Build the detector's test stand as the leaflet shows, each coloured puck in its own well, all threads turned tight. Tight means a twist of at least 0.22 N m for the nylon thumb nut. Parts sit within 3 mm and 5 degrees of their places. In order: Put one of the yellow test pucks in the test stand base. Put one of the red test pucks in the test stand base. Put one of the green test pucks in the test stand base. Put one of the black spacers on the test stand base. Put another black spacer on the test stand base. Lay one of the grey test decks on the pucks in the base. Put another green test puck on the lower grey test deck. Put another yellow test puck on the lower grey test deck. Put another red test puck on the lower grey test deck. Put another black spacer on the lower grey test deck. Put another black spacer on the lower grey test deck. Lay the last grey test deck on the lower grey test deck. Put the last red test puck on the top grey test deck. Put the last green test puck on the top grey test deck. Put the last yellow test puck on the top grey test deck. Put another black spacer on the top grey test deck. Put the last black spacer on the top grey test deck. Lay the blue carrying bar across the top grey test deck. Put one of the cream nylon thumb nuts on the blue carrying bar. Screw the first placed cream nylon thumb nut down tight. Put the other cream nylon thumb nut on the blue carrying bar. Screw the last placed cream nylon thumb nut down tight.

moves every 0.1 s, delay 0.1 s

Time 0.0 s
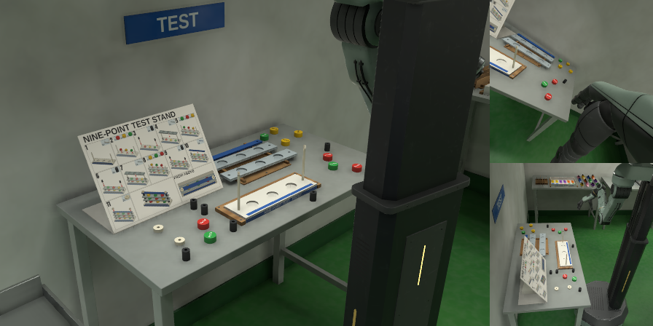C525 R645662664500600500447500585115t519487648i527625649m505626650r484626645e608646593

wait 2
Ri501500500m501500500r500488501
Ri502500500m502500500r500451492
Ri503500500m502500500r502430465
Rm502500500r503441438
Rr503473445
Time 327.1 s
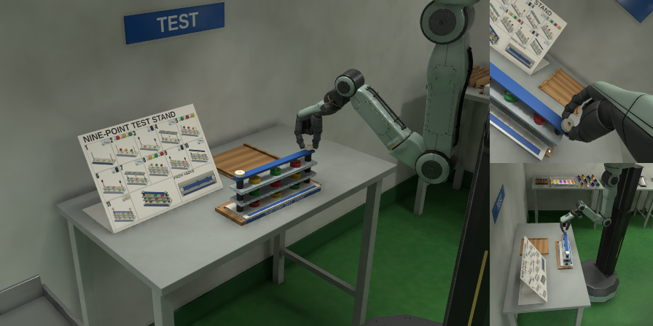C525 R555678660499600500431500572000t505543649i536571650m508554584r487551575e640669605

Rt512505498i492494497
Rt513507498i492493497
Rt514508497i493492497
Rt513510497i494491497
Rt512511497i496490497
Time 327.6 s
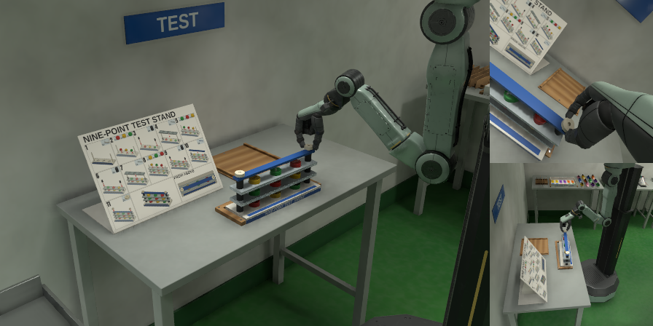C525 R555678660499600500431500572011t513536649i525577650m508554584r487551575e640669605

Rt505500500i496501500
Rt503497500i499504500
Rt502496500i500505500
Rt498497500i504503500
Rt490500500i510500500
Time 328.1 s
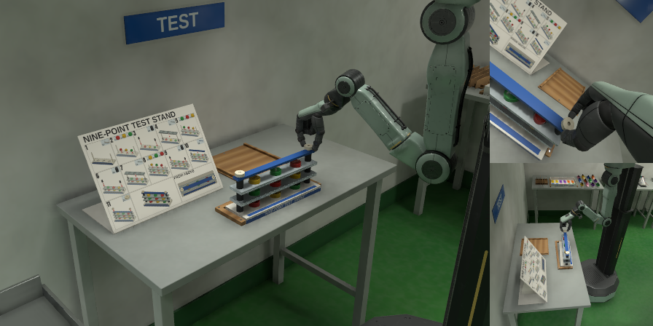C525 R555678660499600500431500572016t520532649i521581650m508554584r487551575e640669605

Rt484505500i515495500
Rt484509500i515491500
Rt491510499i508491499
Rt501511499i500490499
Rt508512499i494489498
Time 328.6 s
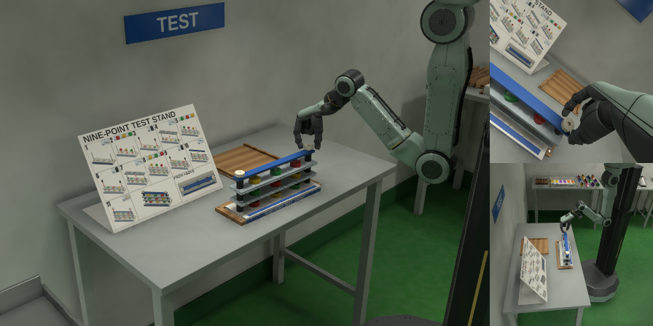C525 R555678660499600500431500572007t501538649i539574650m508554584r487551575e640669605

Rt509511499i493489497
Rt510506500i495492498
Ri495493497
Rt512506499i494493497
Rt512506498i492493496
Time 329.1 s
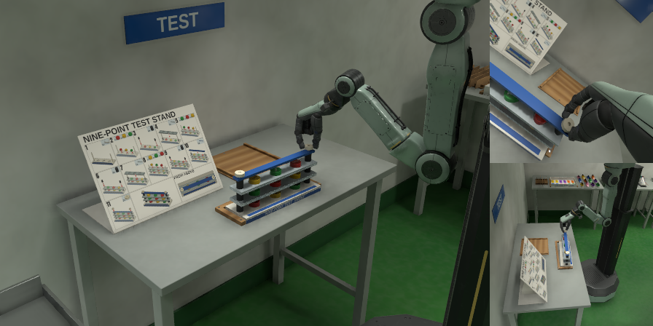C525 R555678660499600500431500572003t505541649i536572650m508554584r487551575e640669605

Rt513507497i492493496
Rt512508497i492492497
Rt512509497i494491497
Rt510510497i495490497
Rt508511497
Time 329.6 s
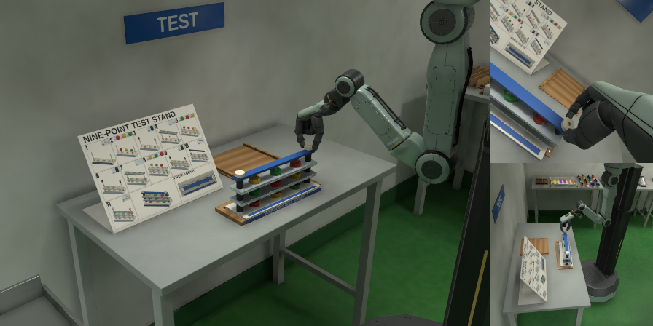C525 R555678660499600500431500572010t515536649i525577650m508554584r487551575e640669605

Rt503498500i498503500
Rt501495500i499506500
Rt499495500i501505500
Rt493498500i507502500
Rt486503500i513497500
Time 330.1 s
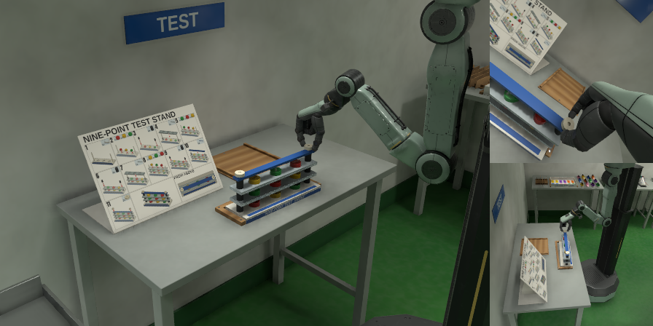C525 R555678660499600500431500572017t520531649i521582650m508554584r487551575e640669605

Rt483508500i516492500
Rt488510500i512491500
Rt497510499i504491499
Rt506511499i496490498
Rt509511498i493489497
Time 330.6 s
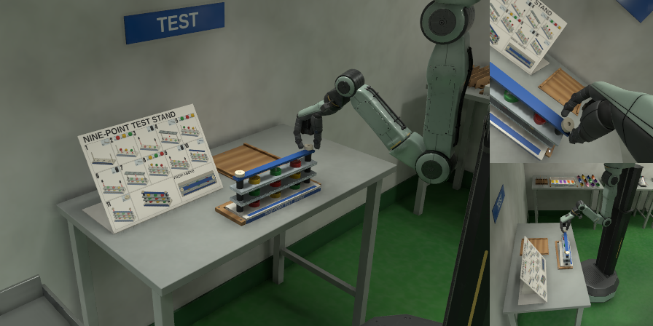C525 R555678660499600500431500572004t501540649i540573650m508554584r487551575e640669605

Rt509506500i494492498
Rt509505500i495493498
Rt511505500i495494498
Rt511505498i494494497
Rt512506498i493494497
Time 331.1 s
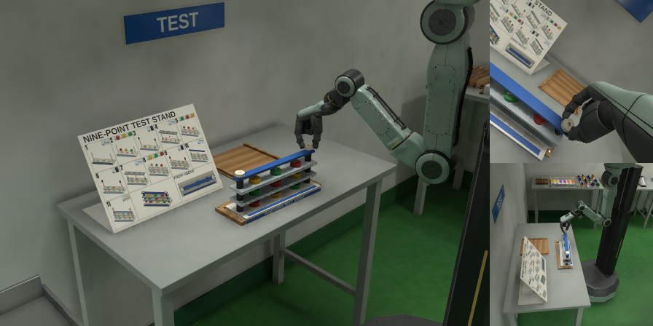C525 R555678660499600500431500572002t506542649i535571650m508554584r487551575e640669605

Rt513507498i492493497
Rt513508497i493492497
Rt512510497i494491497
Rt510511497i496490497
Rt505499500i497502500
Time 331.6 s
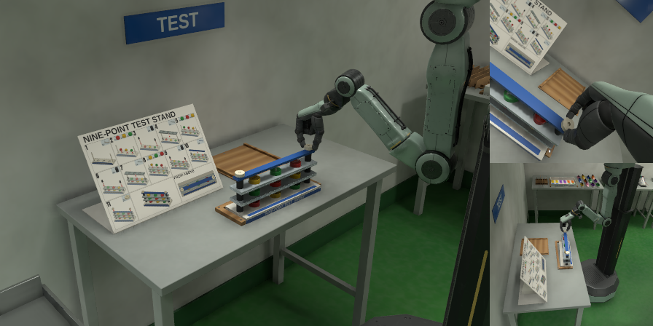C525 R555678660499600500431500572011t516535649i524577650m508554584r487551575e640669605

Rt503496500i499505500
Rt501496499i500505500
Rt495497500i504503500
R500501500t488501500i511499500
Rt483506500i515494500
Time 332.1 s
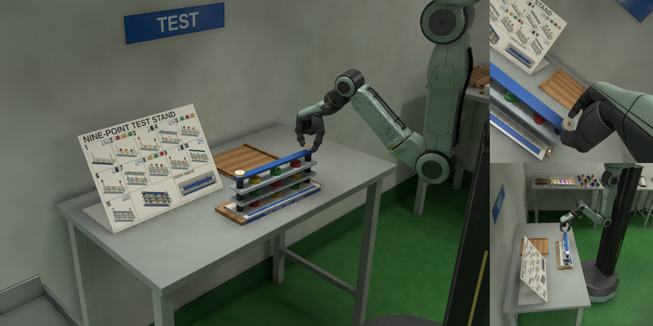C525 R555678660499600500431500572018t519531649i522582650m508554584r487551575e640669605

R500500500t485509500i514492500
Rt493510499i507491499
Rt503511499i499490498
Rt509512499i494488498
Rt510507500i494491498
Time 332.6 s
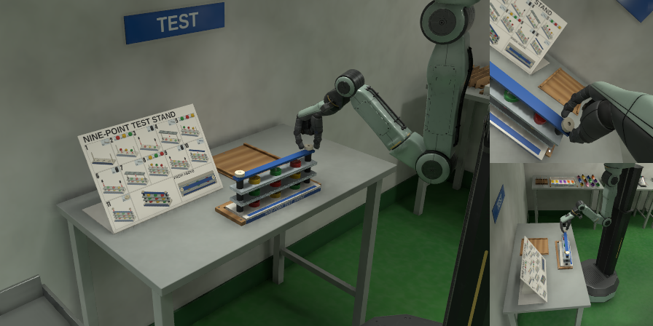C525 R555678660499600500431500572001t502542649i538571649m508554584r487551575e640669605

Rt510506500i495493498
Rt510506499i495493497
Rt511505499i494494497
Rt512506498i493494497
Rt513506498i492493497
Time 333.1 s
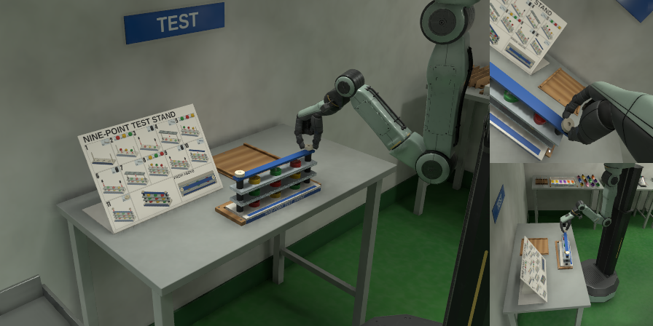C525 R555678660499600500431500572004t506540649i533573650m508554584r487551575e640669605

Rt513508498i492492497
Rt513509497i493491497
Rt512511497i495490497
Rt506500500i496501500
Rt503498500i498503500
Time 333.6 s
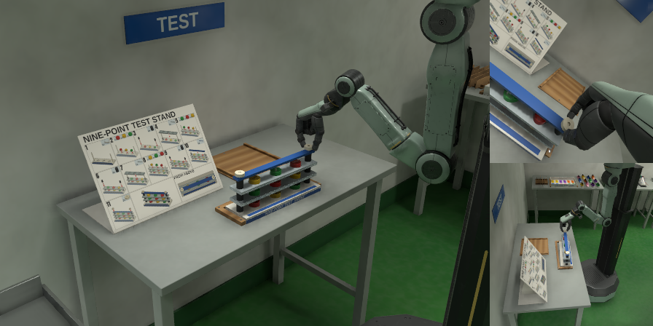C525 R555678661499600500431500572012t518535649i521578650m508554584r487551575e640669605

Rt502496500i500505500
Rt499497499i502503499
Rt492499500i509500500
Rt485504500i514496500
Rt484508500i516492500
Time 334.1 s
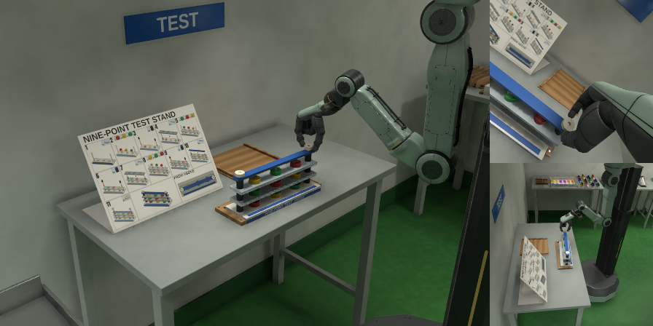C525 R555678660499600500431500572018t514531649i527582650m508554584r487551575e640669605

Rt489509500i510491500
Rt499510500i502491499
Rt507512499i495489498
Rt510512499i493489497
Rt510506500i495492498
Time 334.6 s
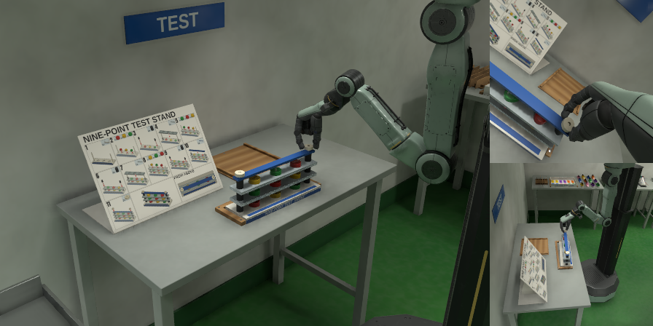C525 R555678660499600500431500572000t503543649i537571650m508554584r487551575e640669605

Rt510506499i495493497
Rt511506499i494493497
Rt511506498i493493497
Rt512507498i493493497
Rt512508497i492492497
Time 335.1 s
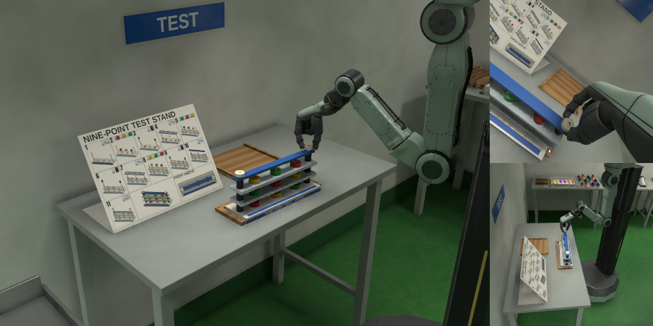C525 R555678660499600500431500572005t508539649i533574650m508554584r487551575e640669605

Rt512509497i493492497
Rt511510497i494491497
Rt509511497
Rt503498500i497502500
Rt501495500i499505500
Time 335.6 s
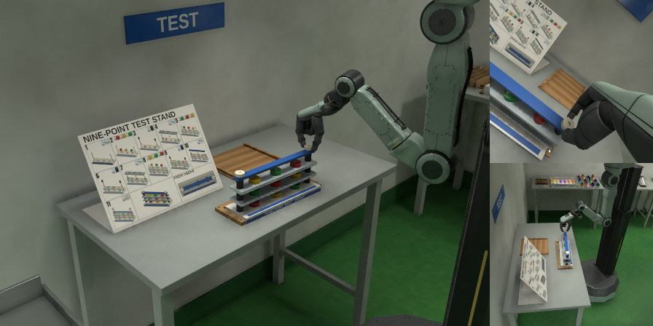C525 R555678661499600500431500572011t519535649i521577650m508554584r487551575e640669605

Ri500505500
Rt495498500i506503500
Rt487502500i512498500
Rt483507500i516493500
Rt485509499i513492499
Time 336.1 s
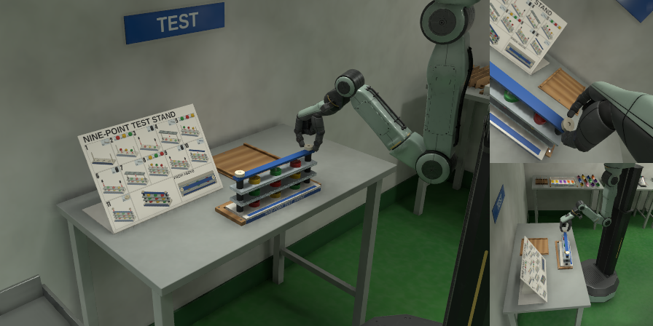C525 R555678660499600500431500572017t514531649i527582650m508554584r487551575e640669605

Rt495510499i505491499
Rt504511499i497490498
Rt509512499i493488498
Rt510506500i495492498
Ri495493498
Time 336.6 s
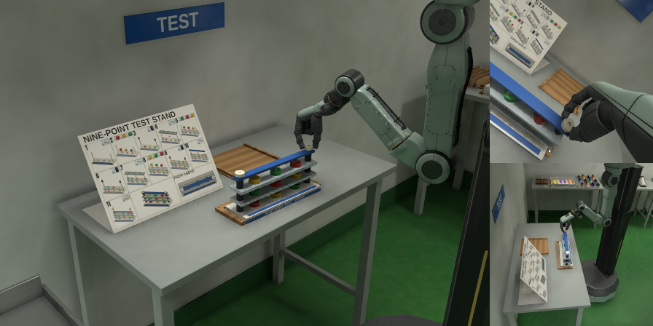C525 R555678660499600500431500572000t504544649i537570650m508554584r487551575e640669605

Rt510505499i495494497
Rt511505499i494494497
Rt512506498i493494497
Rt513507498i493493497
Rt513508497i493492497
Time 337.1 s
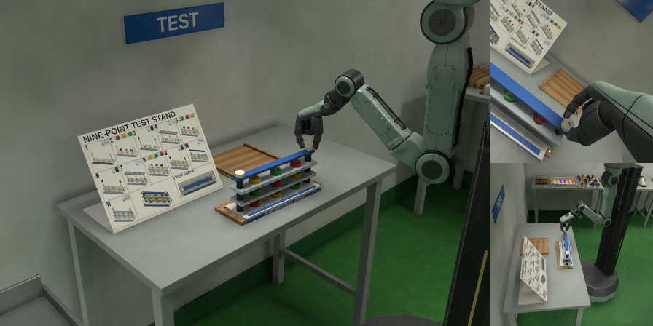C525 R555678660499600500431500572006t509539649i530574650m508554584r487551575e640669605

Rt513509497i494491497
Ri495490497
Rt505499500i496501500
Rt503497500i498504500
Rt502496500i500505500
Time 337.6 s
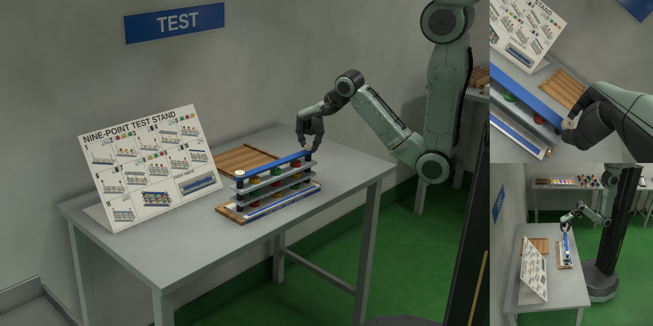C525 R555678660499600500431500572012t519534649i521577650m508554584r487551575e640669605

Rt497497500i503504500
Rt490500500i510500500
Rt484505500i515495500
Rt484509500i515492500
Rt491510499i508491499
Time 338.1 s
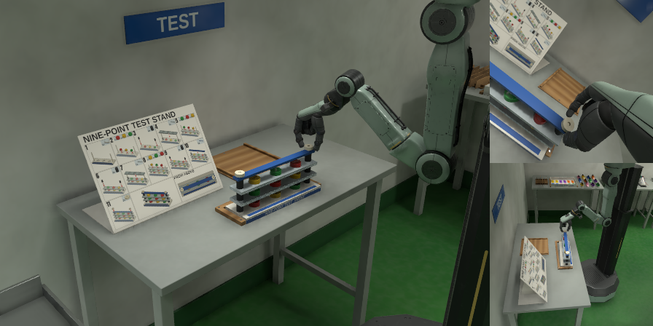C525 R555678660499600500431500572016t510532649i531580650m508554584r487551575e640669605

Rt500511499i500491499
Rt508512499i495489498
Rt509511499i494489497
Rt510506500i495492498
R500501500i495493497
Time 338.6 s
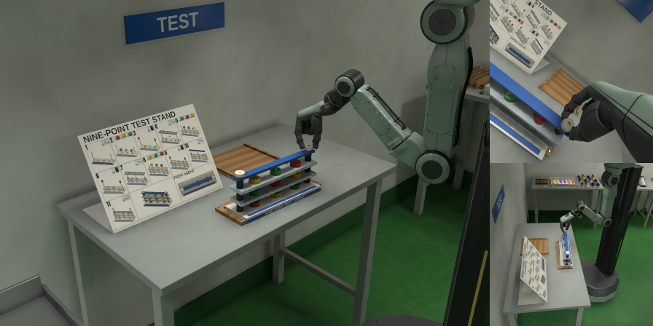C525 R555678660499600500431500572000t504543649i537571650m508554584r487551575e640669605

Rt511505499i494493497
Rt512505498i493494497
Rt514506498i492494497
Rt514507498i492493497
Rt514509497i493491497
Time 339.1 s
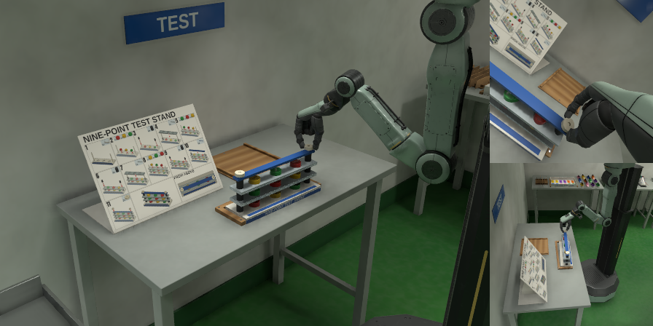C525 R555678660499600500431500572009t511537649i528576650m508554584r487551575e640669605

Rt512511497i494490497
Rt510512497
Rt504498500i498502500
Rt501495500i500505500
Rt499496500i502504500
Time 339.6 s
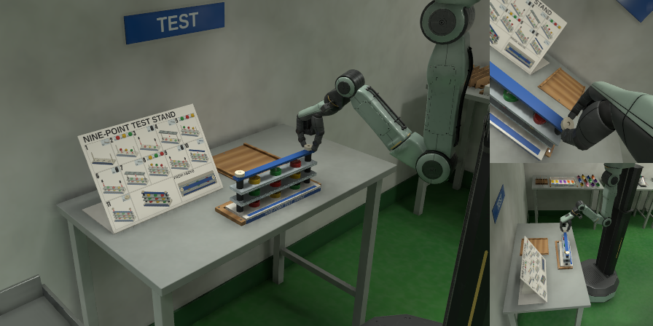C525 R555678661499600500431500572014t519534649i520579650m508554584r487551575e640669605

Rt493498500i507502500
Rt486503500i513497500
Rt483508500i516493500
Rt488510499i512491499
Rt497510499i503491499
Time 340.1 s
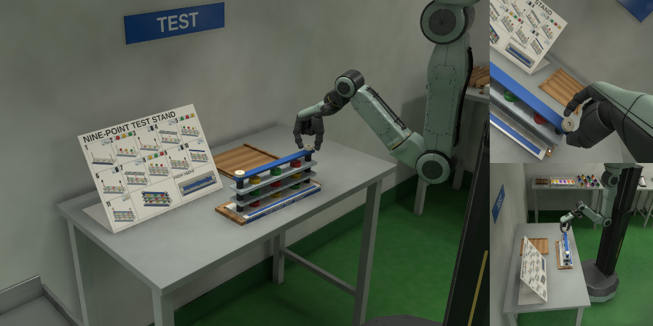C525 R555678660499600500431500572011t503535650i537577650m508554584r487551575e640669605

Rt505511499i496489498
Rt509511499i493488497
Rt510506500i495492498
Ri495493498
Rt510505499i494493497
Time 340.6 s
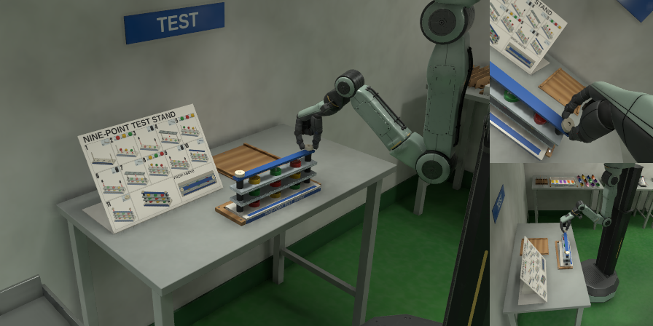C525 R555678660499600500431500572001t504543649i536571650m508554584r487551575e640669605

Rt511506499i493493497
Rt512506498i493493497
Rt513507498i493493497
Rt513508497i493492497
Rt512510497i494491497
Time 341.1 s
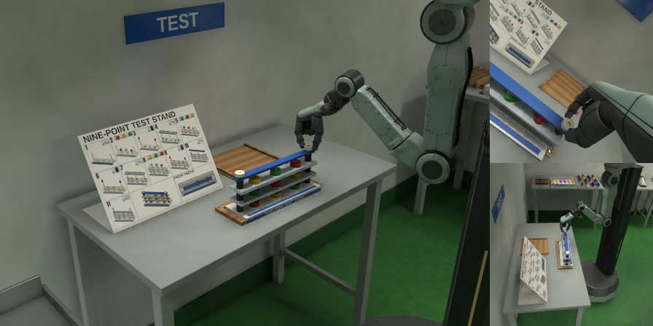C525 R555678660499600500431500572009t513537649i528576650m508554584r487551575e640669605

Ri496490497
Rt504499500i497502500
Rt502496500i499505500
Rt501495500i500505500
Rt495497500i504503500
